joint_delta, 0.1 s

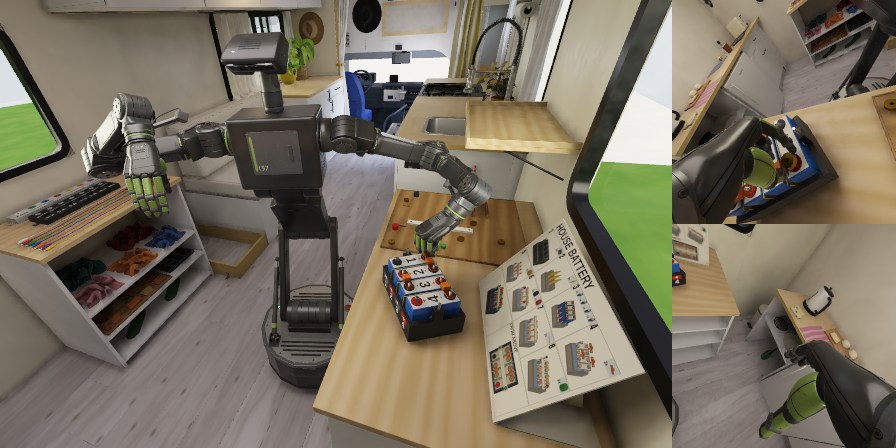R joints 86 62 -46 129 -92 95 -139, 380 -210 382, 0 -1 -100, 92 39 0, 96, tips 15 -12 123, 21 106 124, 4 106 125, -13 107 122, -28 104 102. L joints -34 66 39 99 108 -90 -81, 287 462 135, 1 0 -100, -24 97 -1, 3, tips 2 -34 124, 29 -59 126, 7 -44 69, -10 -42 62, -21 -40 56. Torso joints 457. Base. Camera 1005 282 726, -82 -10 -56, -7 100 -7

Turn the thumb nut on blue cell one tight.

Rt500500500 L500500499500500500499505t499504500i499496500m500500500r500500500l500500500 B500500500
